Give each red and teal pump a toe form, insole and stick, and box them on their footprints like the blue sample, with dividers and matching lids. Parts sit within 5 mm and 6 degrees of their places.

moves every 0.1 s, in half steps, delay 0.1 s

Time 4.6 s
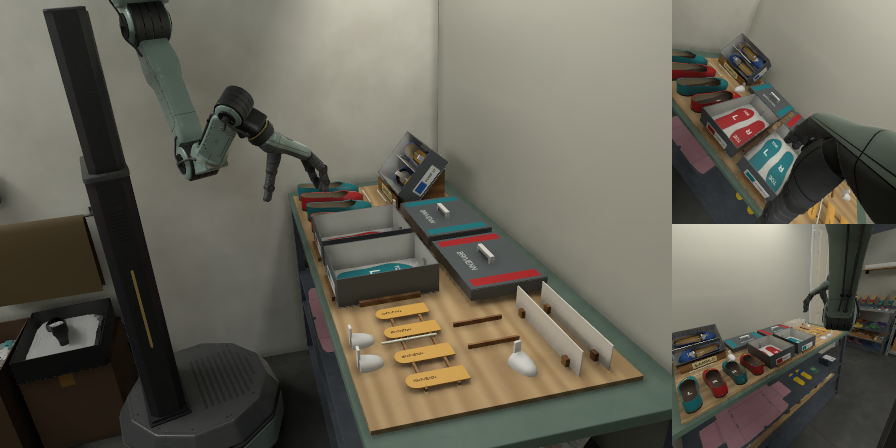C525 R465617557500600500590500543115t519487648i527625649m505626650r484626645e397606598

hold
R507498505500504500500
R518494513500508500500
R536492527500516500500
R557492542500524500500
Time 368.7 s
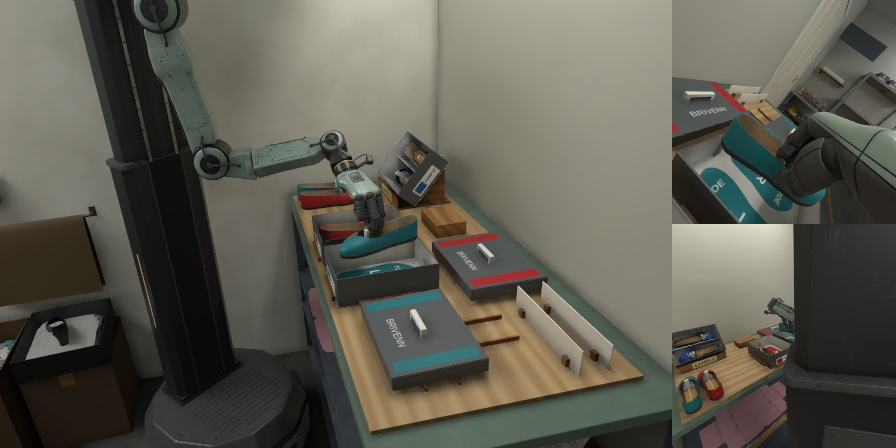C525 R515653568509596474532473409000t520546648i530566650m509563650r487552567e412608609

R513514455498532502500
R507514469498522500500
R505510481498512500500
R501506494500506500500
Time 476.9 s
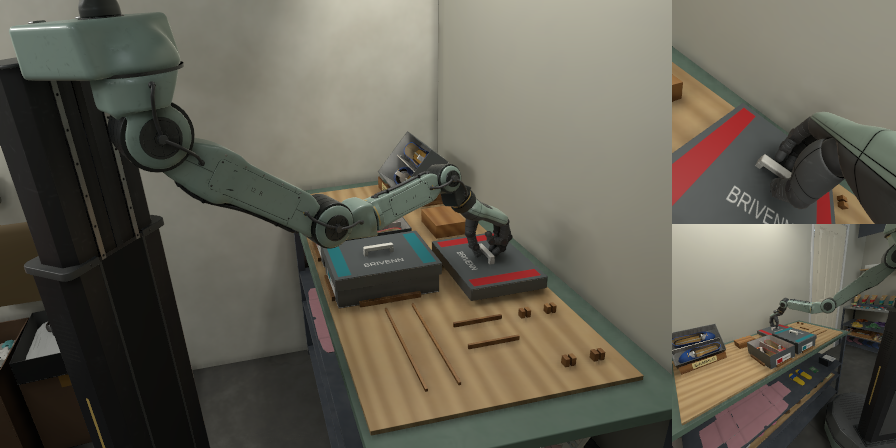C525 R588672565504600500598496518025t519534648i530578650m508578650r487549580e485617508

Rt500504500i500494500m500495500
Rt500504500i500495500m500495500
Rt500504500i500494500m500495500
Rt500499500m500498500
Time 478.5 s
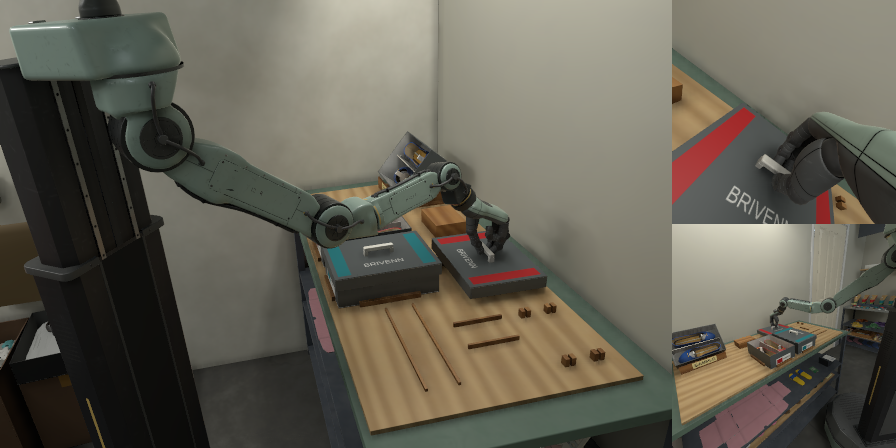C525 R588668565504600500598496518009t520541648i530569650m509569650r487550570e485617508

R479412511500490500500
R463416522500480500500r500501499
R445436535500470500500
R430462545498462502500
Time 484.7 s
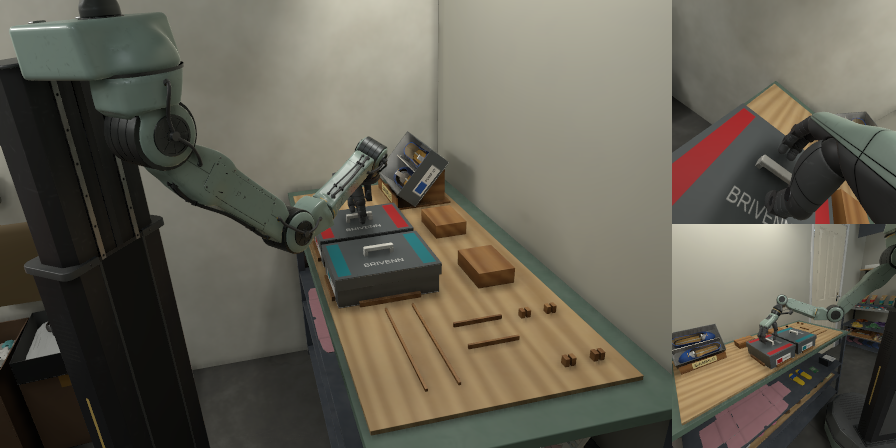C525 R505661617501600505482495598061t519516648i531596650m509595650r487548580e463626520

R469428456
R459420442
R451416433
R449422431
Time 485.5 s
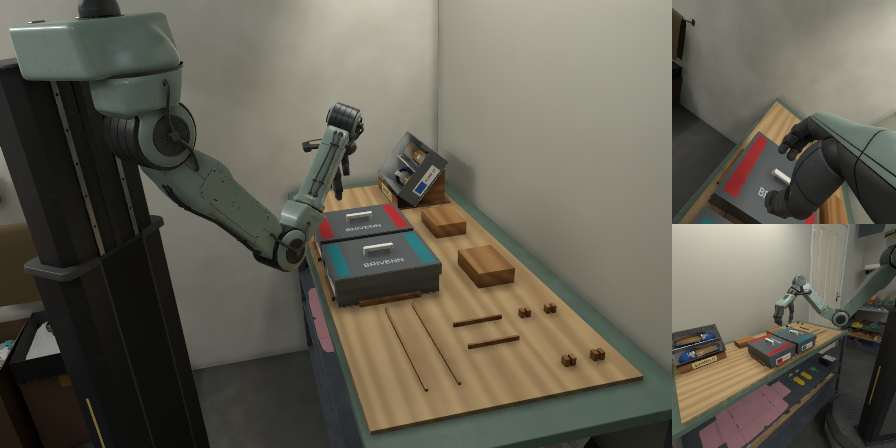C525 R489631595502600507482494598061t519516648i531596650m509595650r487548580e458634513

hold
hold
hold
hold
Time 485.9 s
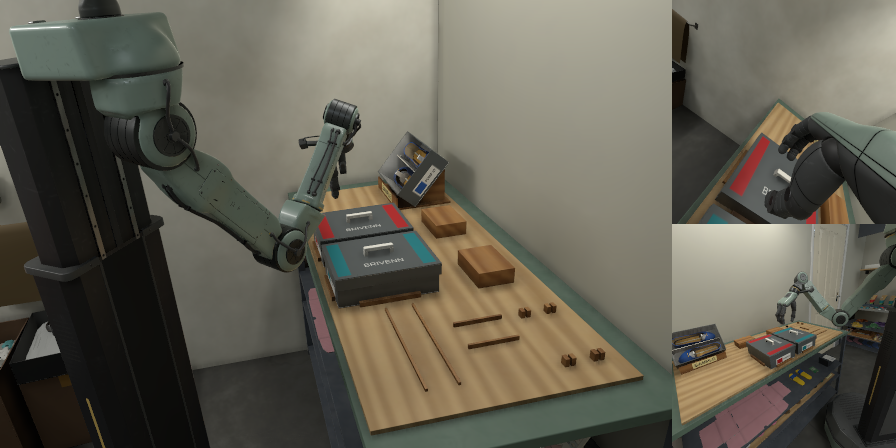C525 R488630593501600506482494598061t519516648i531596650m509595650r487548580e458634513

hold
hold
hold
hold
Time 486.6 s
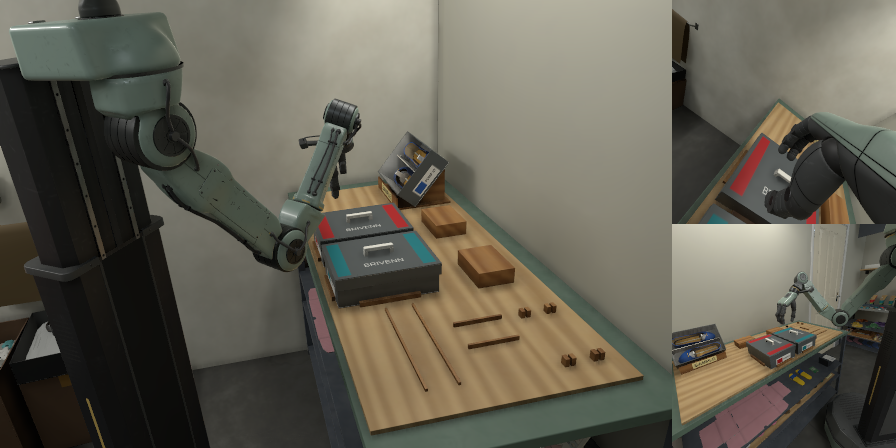C525 R488630593501600506482495598061t519516648i531596650m509595650r487548580e458633513

done
